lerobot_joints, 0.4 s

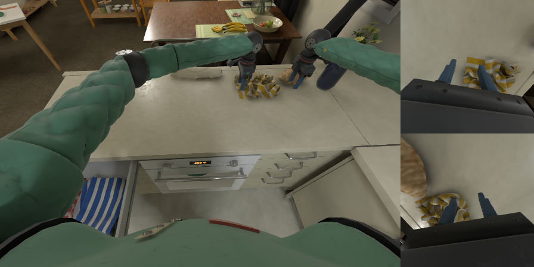R joints 71 59 -77 88 -99 86 -65, 828 -488 1032, 0 0 -100, -100 -6 0, 50. L joints 77 2 -87 70 77 -88 -22, 832 -219 1021, -1 1 -100, 100 2 -1, 50. Torso joints 829. Base. Head 0 55. Camera 132 -5 1579, 57 0 -82, 0 -100 0
{"right_j1.pos": 71.1, "right_j2.pos": 59.1, "right_j3.pos": -77.5, "right_j4.pos": 88.0, "right_j5.pos": -99.5, "right_j6.pos": 85.7, "right_j7.pos": -65.2, "right_grip.pos": 46, "left_j1.pos": 77.2, "left_j2.pos": 2.5, "left_j3.pos": -87.0, "left_j4.pos": 69.7, "left_j5.pos": 77.2, "left_j6.pos": -88.0, "left_j7.pos": -21.9, "left_grip.pos": 46, "t1.pos": 828.5, "forward.pos": 0.0, "left.pos": 0.0, "turn_left.pos": 0.0, "pan.pos": -0.1, "tilt.pos": 54.9}

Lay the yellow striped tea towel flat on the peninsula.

{"right_j1.pos": 71.1, "right_j2.pos": 59.1, "right_j3.pos": -77.3, "right_j4.pos": 87.2, "right_j5.pos": -99.7, "right_j6.pos": 85.4, "right_j7.pos": -63.9, "right_grip.pos": 46, "left_j1.pos": 77.2, "left_j2.pos": 1.7, "left_j3.pos": -87.1, "left_j4.pos": 68.6, "left_j5.pos": 76.7, "left_j6.pos": -87.7, "left_j7.pos": -21.9, "left_grip.pos": 46, "t1.pos": 828.5, "forward.pos": 0.1, "left.pos": -0.1, "turn_left.pos": 0.0, "pan.pos": -0.1, "tilt.pos": 54.9}
